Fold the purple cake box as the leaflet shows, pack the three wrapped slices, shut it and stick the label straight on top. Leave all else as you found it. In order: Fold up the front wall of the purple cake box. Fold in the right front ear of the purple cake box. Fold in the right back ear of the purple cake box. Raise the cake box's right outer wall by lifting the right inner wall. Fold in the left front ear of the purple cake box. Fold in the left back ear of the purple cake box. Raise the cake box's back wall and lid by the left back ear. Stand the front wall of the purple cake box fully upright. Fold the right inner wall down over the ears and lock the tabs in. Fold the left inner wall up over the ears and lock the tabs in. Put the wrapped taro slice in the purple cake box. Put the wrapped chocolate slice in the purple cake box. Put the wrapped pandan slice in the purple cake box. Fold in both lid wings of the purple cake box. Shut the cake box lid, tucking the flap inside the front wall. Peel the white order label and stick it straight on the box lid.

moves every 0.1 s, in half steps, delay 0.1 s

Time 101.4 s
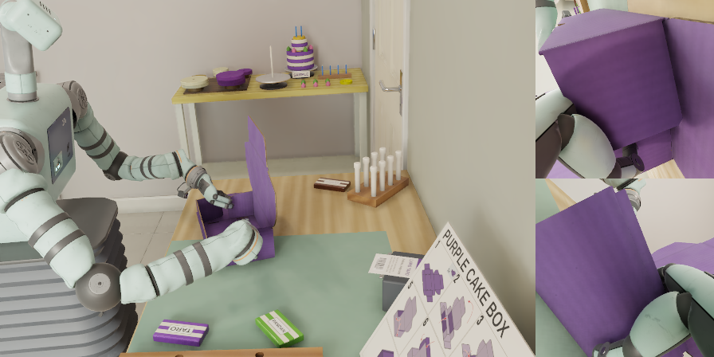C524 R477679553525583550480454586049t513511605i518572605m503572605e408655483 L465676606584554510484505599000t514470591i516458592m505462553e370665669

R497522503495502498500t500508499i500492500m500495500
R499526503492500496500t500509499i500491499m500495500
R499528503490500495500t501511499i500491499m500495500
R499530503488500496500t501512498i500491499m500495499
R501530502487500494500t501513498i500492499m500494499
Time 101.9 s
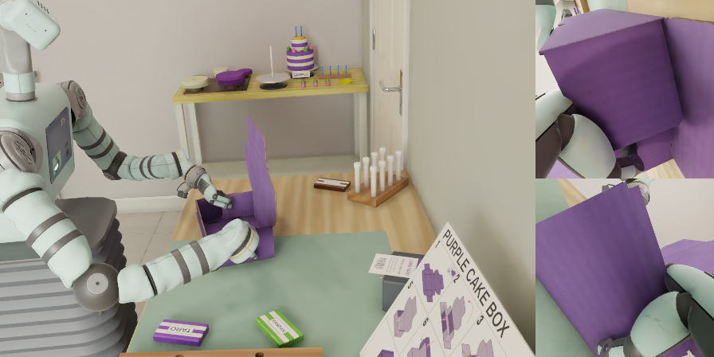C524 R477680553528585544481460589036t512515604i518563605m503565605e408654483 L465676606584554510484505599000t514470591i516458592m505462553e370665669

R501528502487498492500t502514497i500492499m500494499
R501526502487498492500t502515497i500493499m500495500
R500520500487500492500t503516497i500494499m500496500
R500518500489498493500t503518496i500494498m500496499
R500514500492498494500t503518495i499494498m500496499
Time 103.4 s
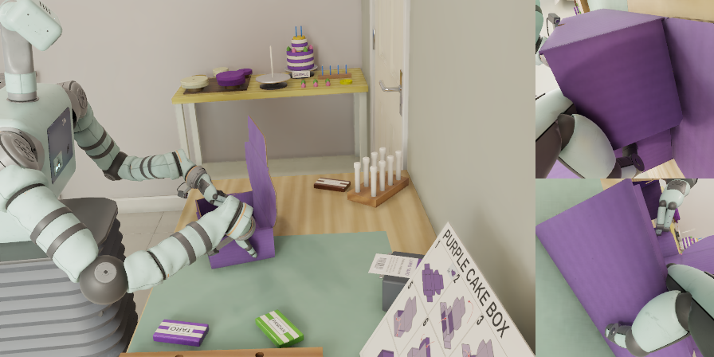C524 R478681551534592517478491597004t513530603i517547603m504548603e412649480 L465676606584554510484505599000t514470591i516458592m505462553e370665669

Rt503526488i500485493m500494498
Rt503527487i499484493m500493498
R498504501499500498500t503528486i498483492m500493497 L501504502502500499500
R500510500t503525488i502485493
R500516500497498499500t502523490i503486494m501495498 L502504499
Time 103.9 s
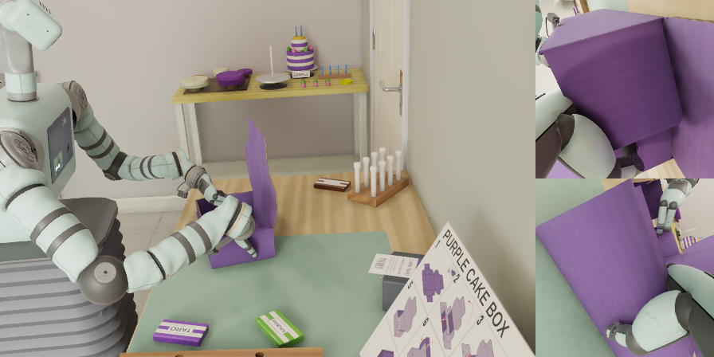C524 R478681551535592516479491597004t512531603i515546604m503547604e412649479 L465676607584554511484505599000t514470591i516458592m505462553e370665669

R499520498t502522490i502487494
R499524498497500499500t503521491i501489495
R499524498497500497500i495490495m500496498
R499526498497498497500t503520492i496490496
R500526500497498497500t504519492
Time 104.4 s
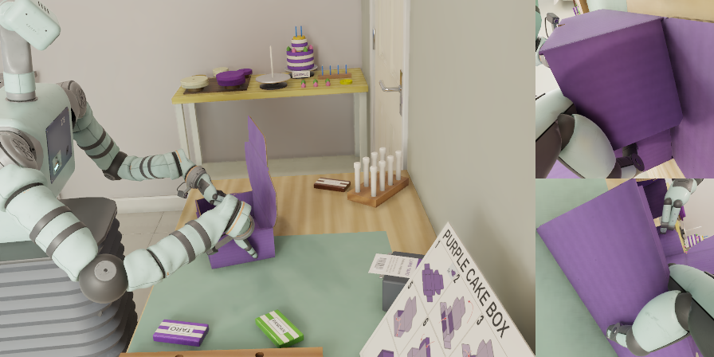C524 R478682551535593513479494598004t511531603i518547604m504548604e413648480 L465676606584554511484505599000t514470591i516458592m505462553e370665669

R502526499497498497500
hold
R501526497499498498500i498490496
hold
Rt504519493
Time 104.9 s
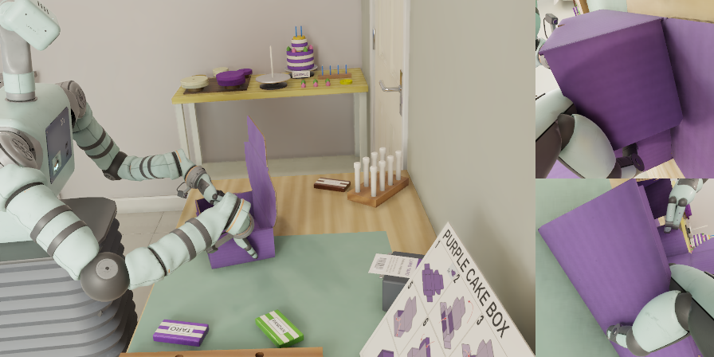C524 R478682551535593510478497598004t511530603i518546604m503547604e413648480 L465676607584554511484505599000t514470591i516458592m505462553e371665669

hold
hold
R502524499501498496500t505523490i499488494m500495498 L506504492499496498500
R502524499499498496500t505524489 L510504482499490498500
R502524499497498497500 L512504475502484499500
R502522499 L514504474502480499500
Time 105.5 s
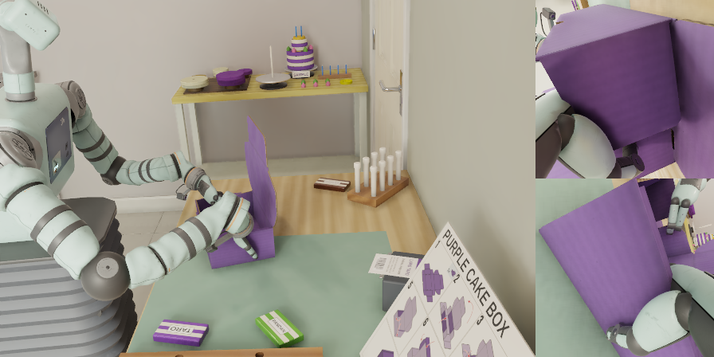C524 R478683551536593508478500598004t510530604i516546604m503547603e414648480 L465676604583553515479505598000t515470591i516458592m505462552e370667665

R503514497 L512502479500482500500
R503506497501498497500 L509502484501486502500t502488494i503512490
R501504497 Lt501496498i501505497
Lt500501500i500499500
Lt500501500
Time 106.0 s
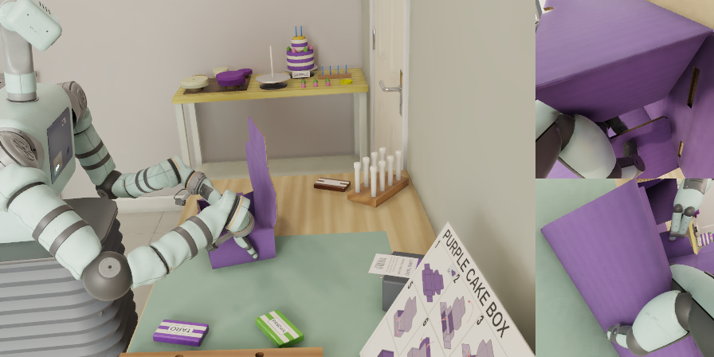C524 R478683551536593507478501598004t511530604i516546604m503547604e414647480 L467676601581553526467505594000t515470591i516458592m505462552e369673651

Lt500502500i500498501
Lt500503500i499498501
Lt500506500i499493500m500500502
Lt499511499i498487499
Lt499511500i499489499m500501508
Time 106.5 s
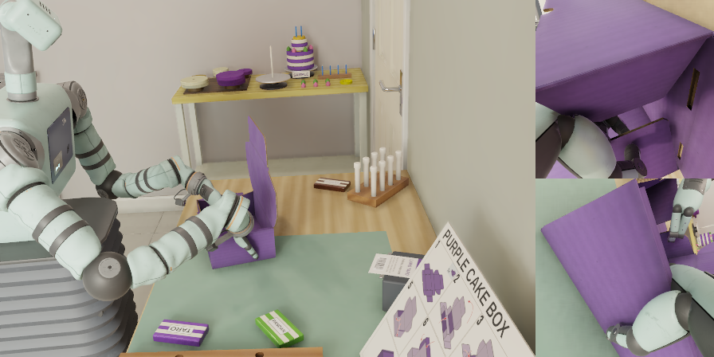C524 R478682551536593507478501598004t511530604i516546604m503547604e414647480 L467676601581553525467505594005t515475591i515453593m505462553e369673651

Lt499509499m500501507
L500496500t499507499i499496500m500501511
L503472501494500506500t499510498i499492500m500499508
L503444508486502515500t499514499i499488499m500499508
L497442533481502524500t499507501i499490499m500500502
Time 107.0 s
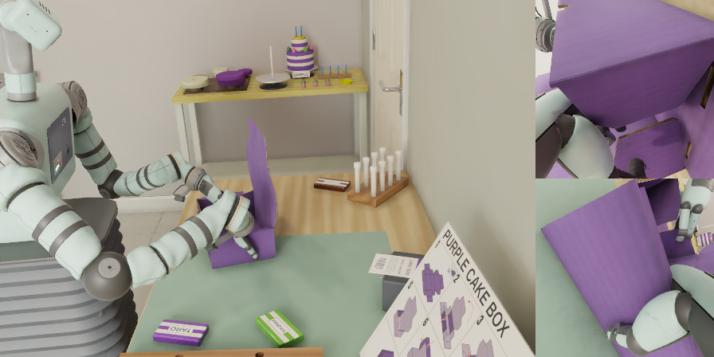C524 R478683551536593507478501598004t511530604i516546604m503547604e414647480 L467672601579557523468507594025t513489590i514440592m505463564e370673651

R500504500502502499500 L489456561479502526500t499501500m500501498e518476551
R502504495501512497500 L485472579479502524500t500495499
R504504492501522497500 L483486584481500524500
R503504490502524499500 L486492569486500520500m500500499
R503504490502520499500 L493498547490500514500e494480536
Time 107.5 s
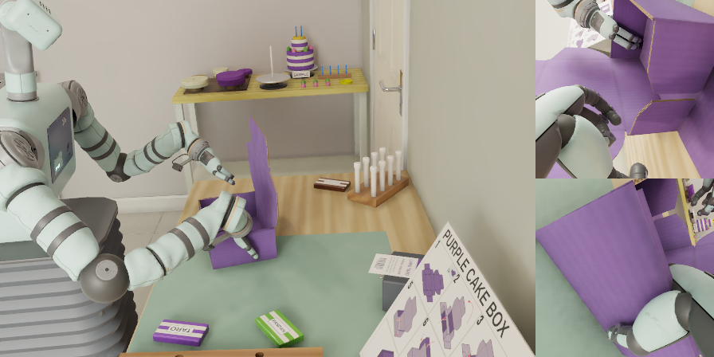C524 R479683550537593503489501599004t510531603i516546604m503548604e413648479 L463664619564576509466517593030t512490591i513432591m505464563e373666667

R501510491501512497500t506523490m501493497 L506512536494500513500e498488520
R500516494 L519524536494502513500
L524530538494504513500
L526534539494504513500
L528532539492504513500
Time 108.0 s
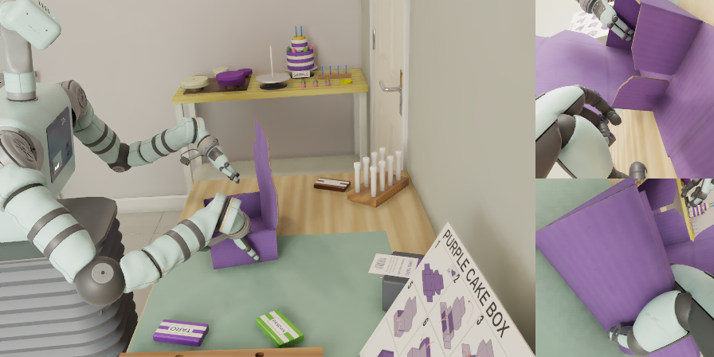C524 R479683549538592501496500600004t509531603i516546603m504548604e411649478 L467670630554584502466520592029t512490591i513432591m505464563e373660675

R501516496500500500500 L526530538492504513500
L526532538494504513500
L526532538494504513500
L525528534495504510500
L520522527496502508500
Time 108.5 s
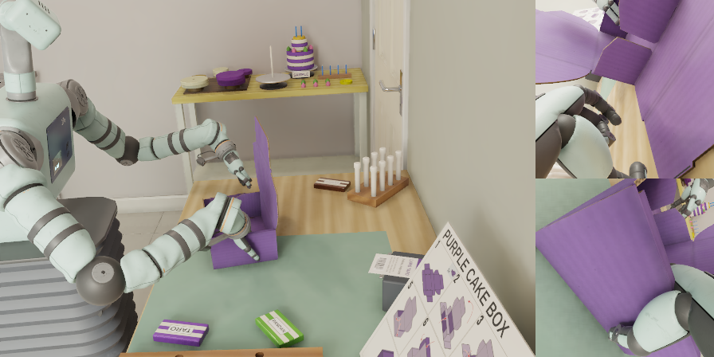C524 R479683549538593501496500600004t509531603i516546603m504548604e411649479 L473680641543590493467523592029t512490591i513432591m505464563e379656677

L511510513498500505500
hold
L499498498
hold
Rt507525488i501486494 L497498499
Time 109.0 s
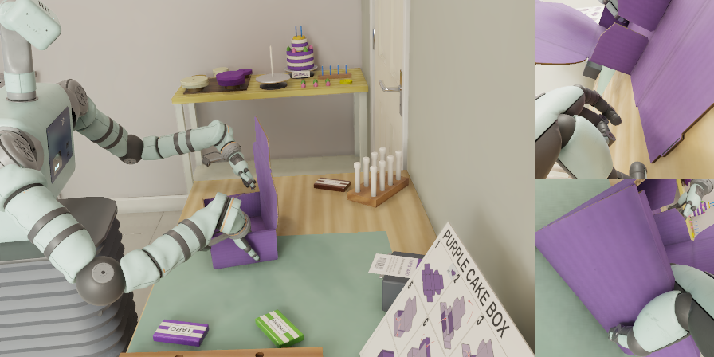C524 R479683549538593501496500600004t509531603i516546603m504548604e411649479 L475682644540591491467523592029t512490591i513432591m505464563e381655677

R499518496t507527486i501485493 L486498496502496499500
R499520496 L473498495502492499500e468514500
L466498493500490500500
L464498494501488502500
L469498496501490502500
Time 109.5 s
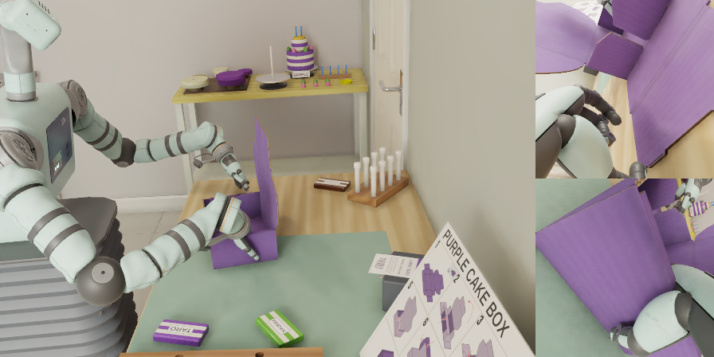C524 R479683549537593501497501600003t508531603i515546603m504548604e411649479 L469682643541591494461523589029t512490591i513432591m505464563e375658678

L475500496500492500500
L485516495
L495530491500498500500
L500522489
L503504484
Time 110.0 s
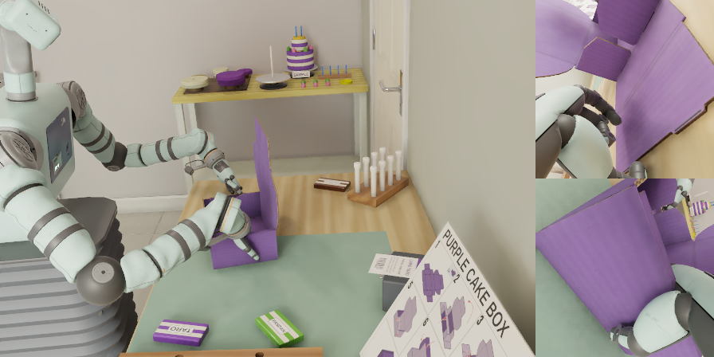C524 R479683549537593501497501600003t508531603i515546603m504548604e411649479 L464686642541591497456523587029t512490591i513432591m505464563e368660677

L504502482t502500500
L504500482
L503500484
L504496486t504498500
L504486488
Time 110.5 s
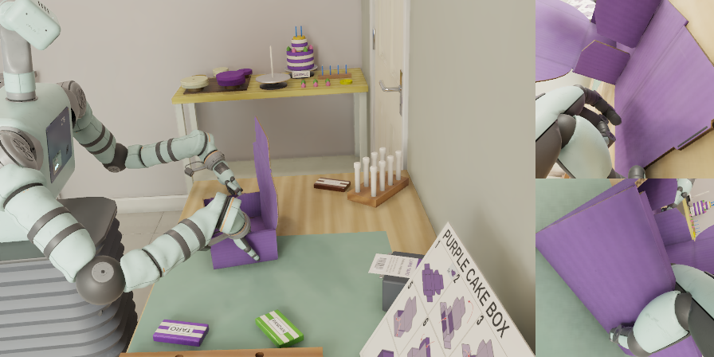C524 R479683549537593501497501600003t508530603i515545603m504547604e411649479 L465686639541591498456522587031t510492591i513432591m505464563e369661676

L504476488500500500500t505496499
L503464484503500501500
L503458478507500502500t503495498e518492504
L505458471513500502500t503494497e528490501
L505462465516500503500e534488501
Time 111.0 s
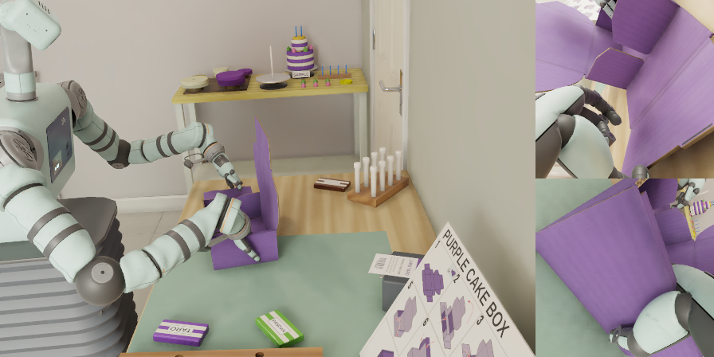C524 R479683548538593500497501600003t508529603i515544603m504546603e411649478 L465678637540592502456517588032t512492592i513432591m505464563e372659678

L505466460509500501500t503493497
L507470459500500500500t504494497
L508476463487500498500
L506482468471500495500
L503492473465500495500
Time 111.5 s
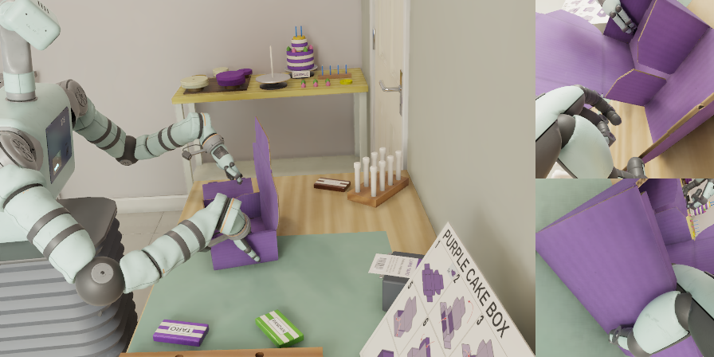C524 R479683548538593501497501600003t508529603i515544603m504546603e411649479 L466669628540592501457518588025t513486589i513432591m505464563e379656677

L502500474466500495500t503501500
L502502476473502497500t501502500
L502506480484506501500t500503500
L499506492502512506500t499503500
L497506503518516510500t499503500
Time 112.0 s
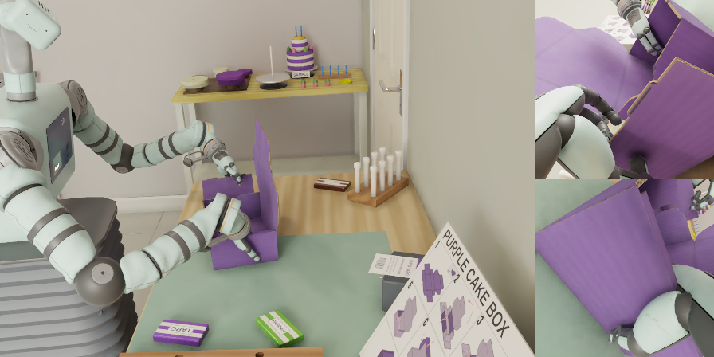C524 R479683548538593501497501600003t508529603i515544603m504546603e411649478 L467670622541589479460538583027t515487590i513432591m505464563e376661673

L497506510525518512500t499503500e534470520
L495504510527518512500t499502500
L495504510527516512500
L497504510525516512500t499501499
L498502507518512509500t499501499
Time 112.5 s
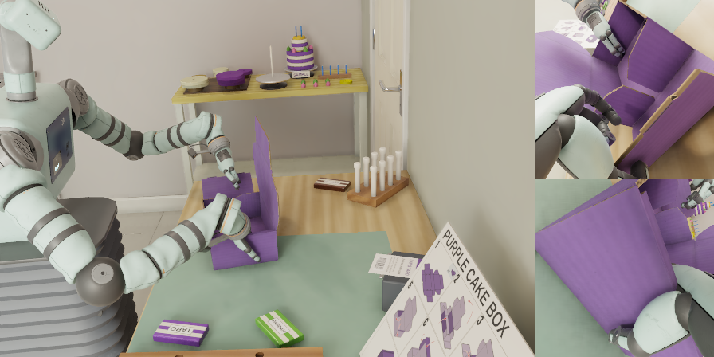C524 R479683548538593501497501600003t508529603i515544603m504546603e411649478 L465672625529596496472512595030t514490591i513432591m505464563e384653678

L498500505511508507500t498501499
L499500503506504504500
Lt499500499
hold
Li500503500
Lt500501500i500505500
hold
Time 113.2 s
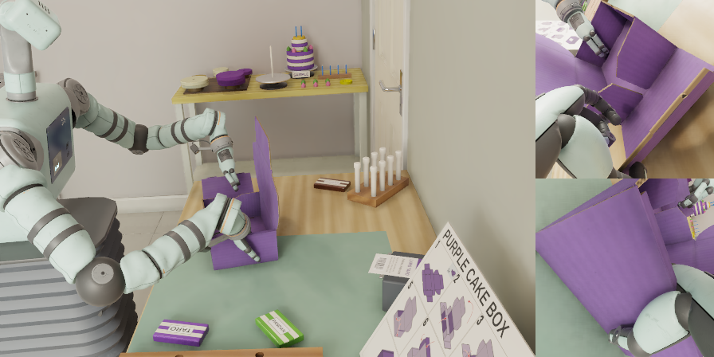C524 R479683548538593501497500600003t508529603i515544603m504546603e411649478 L465673627524597502477504597029t512490591i513432591m505464563e389649680

Li501505500
Li501505500
Li500505500
Li500505500
Li500505500
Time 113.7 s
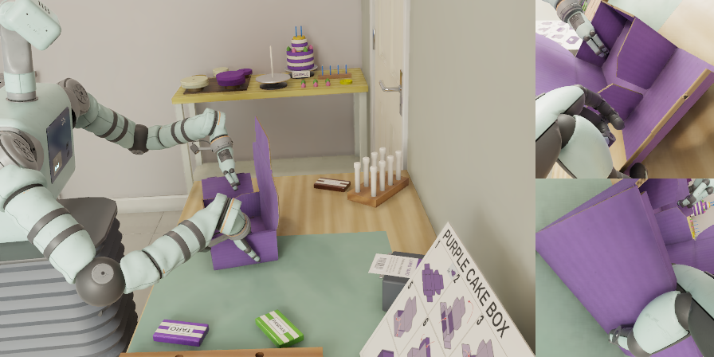C524 R479683548538593501497500600003t508529603i515544603m504546603e411649478 L465673627524597502477504597026t512491591i514440591m505464563e389649680

Li500505500
Li500505500
Li500505500
Li500505500
Li501505500
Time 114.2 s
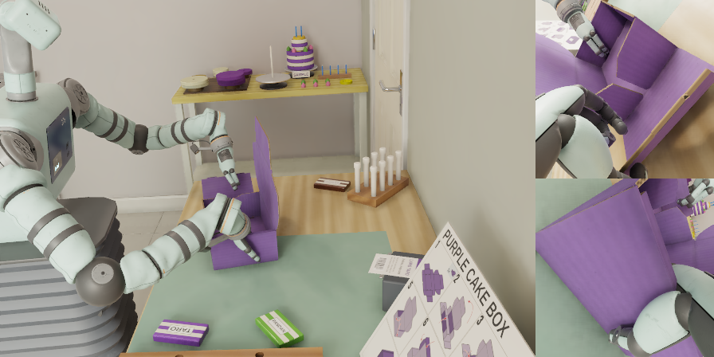C524 R479683548538593501497500600003t508529603i515544603m504546603e411649478 L465673627524597502477504597023t512491591i515447592m505464563e389649680

Li501505500
Li501505500
Li500505500
Li500505500
Lt500495500i500503498m500500499
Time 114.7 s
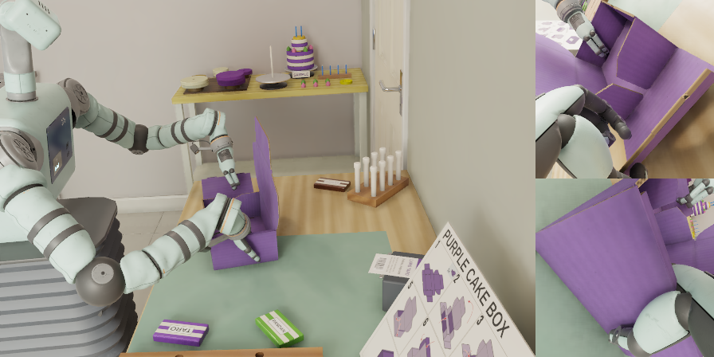C524 R479683548538593501497500600003t508529603i515544603m504546603e411649478 L465673627525597502477504597019t512491591i516454592m505464562e389649680

Lt501488498i502507494m500500498
Lt502482496i503511490m500500497
Lt502483496i503511491m500500497
Lt502487496i502510494m500500497
Lt502484494i502510496m500500497
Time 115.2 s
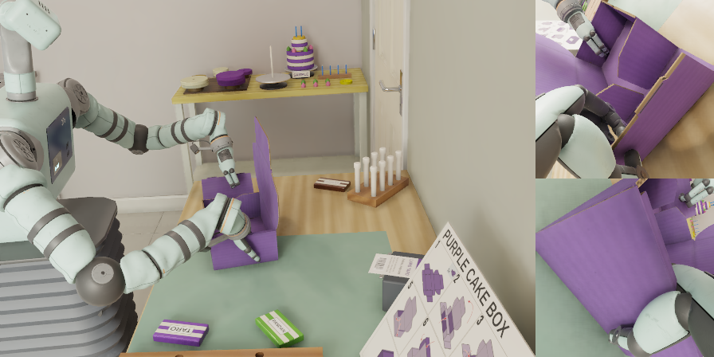C524 R479683548538593501497501600003t508529603i515544603m504546603e411649478 L465673627524597502477504597001t514477589i518465584m505464560e389649680

Lt502484493i502511495
Lt502484491i503512493m500500497
Li503512491
Lt502484489i503512490m500500497
hold
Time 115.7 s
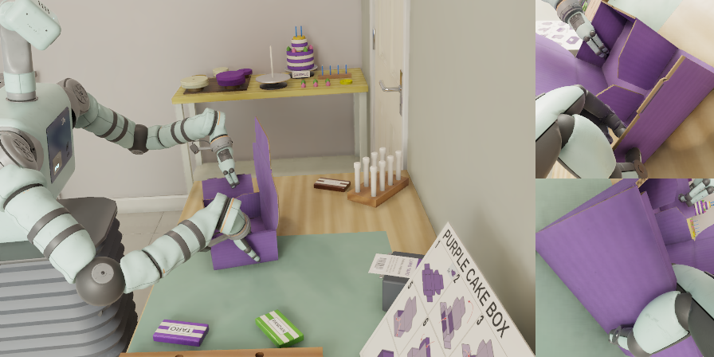C524 R479683548538593501497501600003t508529603i515544603m504546603e411649479 L464673627525597502477504597000t514476592i517464588m505464555e388649680

hold
L503478484511500500500
L504460469520500502500m500499499
L504452458523500505500
L504450452523498505500
L508452449522498503500
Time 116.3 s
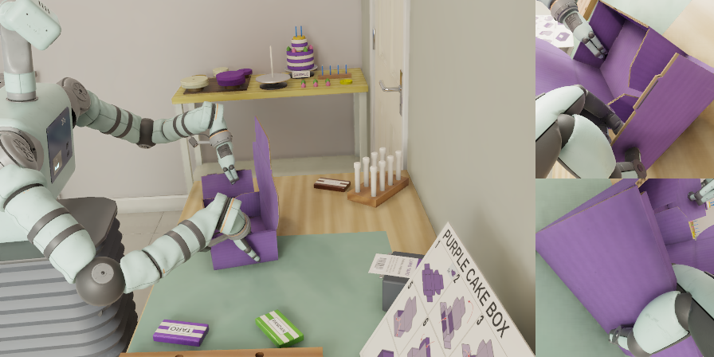C524 R479683548538593501497501600003t508529603i515544603m504546603e411649478 L465666621523596513477492597000t514475592i517464589m506463553e397643679

L509458446520500504500i503513487e566462460
L509466440520500504500e565466450
L511474435520500504500
L510486433520502504500
L510496433518502502500
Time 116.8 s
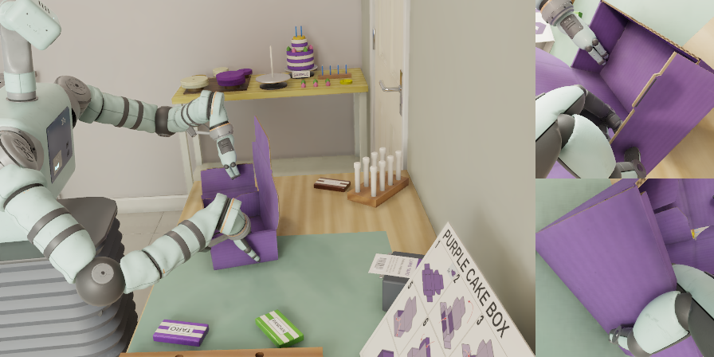C524 R479683549538593501496500600003t508529603i515544603m504546603e411649478 L467656607519592534476471593000t513475592i517464589m505462553e415632669

L509500442516500503500
L506500458511500502500
L502500476504500501500
L500500487
hold
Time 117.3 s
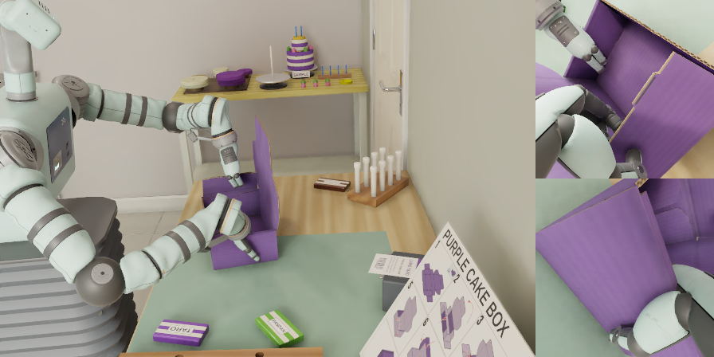C524 R479683548538593502496500600003t508529603i515544603m504546603e411649478 L470656595517587547478457588001t514477593i517465589m505460554e425626656

hold
Lt502484489i503510491m500501499
Lt502486493i501505498m500502502
Lt503497504i498489512m499502519
Lt499515511i496465518m498484543
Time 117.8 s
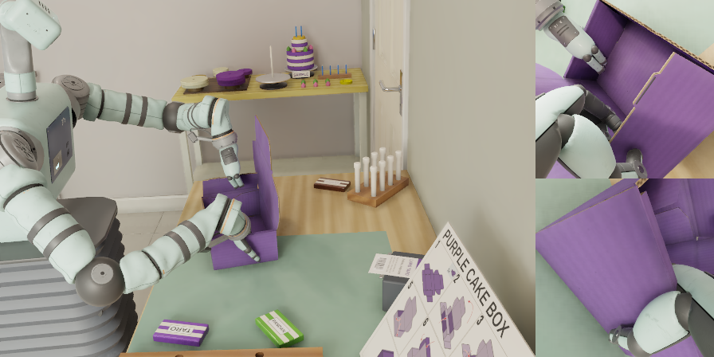C524 R479683548538593502496500600003t508529603i515544603m504546603e411649478 L470656594517587547478457588001t513477594i517465590m505461556e425626655

Lt498530510i500450513m497462546
Lt497532506i502461505m499454533
Lt499519501i502478498m500466512
Lt500513497i502490497m501482501
Lt501508497m500488499
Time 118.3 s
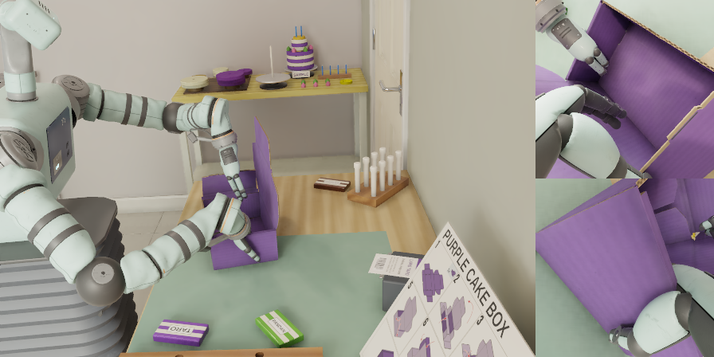C524 R479683549538593501497501600003t508529603i515544603m504546603e411649479 L470656594517587545478459588077t512507604i516415606m503420606e425626655

Lm500492500
L501496502t500495501i501504501m500503500
L499472504496500501500i500511501m500512500
L498448511492498503500t500492503i500514501
L491456529483496506500t500492502i500505501m500499500e488494534
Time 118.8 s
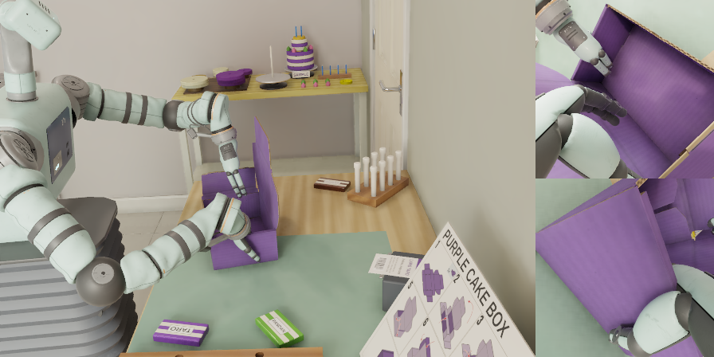C524 R479683549538593501497501600003t508529603i515544603m504547603e411649479 L469652594517588544478460589077t513508603i517419605m504419605e425625656

L485478543471494508500t500481502i500506501m500501500
L485492554465492510500t501470500i500512501m500505500
L484494557466492512500t500499499i500502499m500505500
L483494555466492512500t500504499i500500499m500505500
L484494552465492510500t500509499
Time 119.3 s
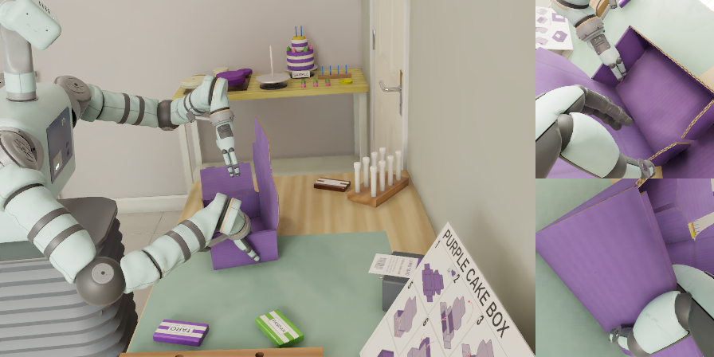C524 R479683549538593501497501600003t508529603i515544603m504547603e411649478 L465647607507598517474485595050t513489605i517429606m504425605e416628670

L486496556467492507500e441536544
L485502560465494504500
L484508565465494497500
L486514570468494492500
L486516570467494490500
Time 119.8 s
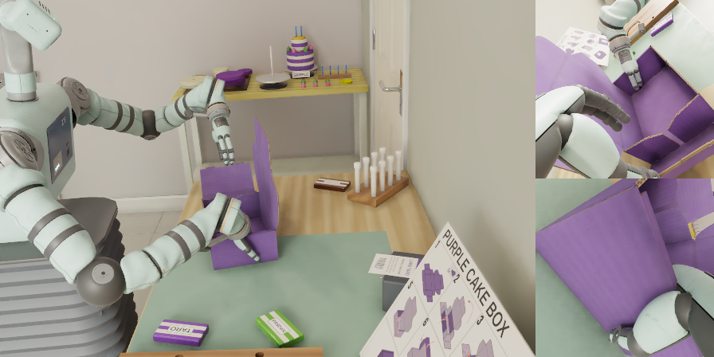C524 R479683549538593501497501600003t508529603i515544603m504547603e411649478 L460648623506598484468517593056t513495605i517427605m504426605e398638683

L488518570466494488500e427550504
L489524565466494488500e435552491
L491532554468494488500e443550482
L498548530468496488500e458552464
L503564509471496489500e470556449
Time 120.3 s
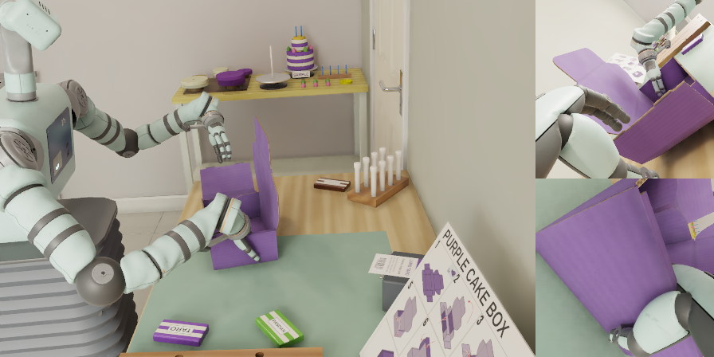C524 R479683549538593501497501600003t508529603i515544603m504546603e411649478 L457655639519587454468550580056t513495605i517427605m504426605e377652683

L506558498478496491500
L504538494485496495500
L502518495493498498500
L501506497
hold
